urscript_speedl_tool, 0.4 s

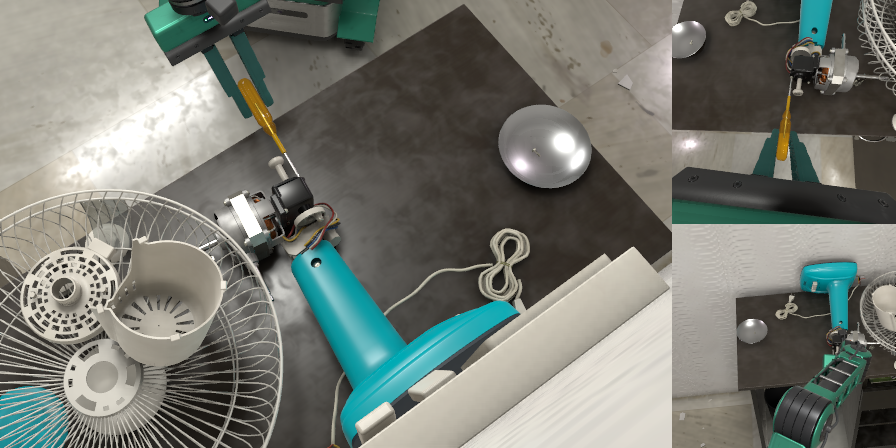R -109 846 481, 27 93 -26, -87 12 -48, 20. Camera 901, 0 94 35, 100 0 0

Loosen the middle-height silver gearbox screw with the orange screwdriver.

speedl(in_tool([-0.002, -0.006, 0.004, -1.18, -0.01, -0.51]), a=5)
rq_move(255)
